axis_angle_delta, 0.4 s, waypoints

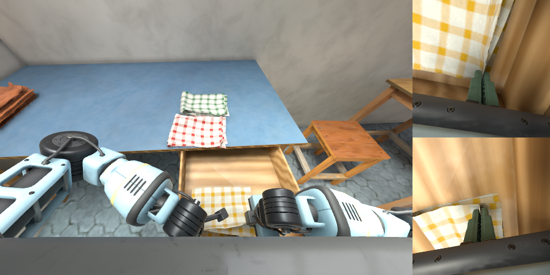R 271 -157 704, -1 4 -100, -100 -4 0, 3. L 249 34 710, 1 -4 -100, -100 -5 0, 3. Base. Head 0 52. Camera 207 0 1250, 62 0 -78, 0 -100 0

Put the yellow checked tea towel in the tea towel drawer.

right position: -1.5 -0.2 0.1; rotation: 0.17 0.48 -0.86 0.3; gripper: 0.6
left position: -0.1 0.0 0.0; rotation: 0.88 -0.07 -0.47 0.5; gripper: 0.6
base: 0.0 0.0 0.0
head: -0.1 -0.1
